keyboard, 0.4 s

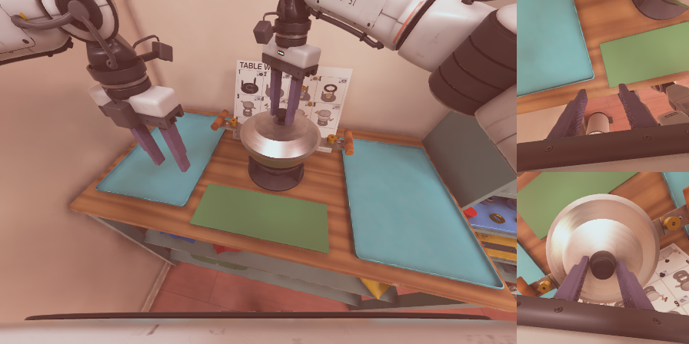R 65 266 430, 0 100 0, -61 0 79, 50. L -199 287 271, 0 100 0, 96 0 -29, 58. Base. Head 0 50. Camera 494, 0 77 64, 100 0 0

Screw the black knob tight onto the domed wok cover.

R> d1 r49 s1 z16
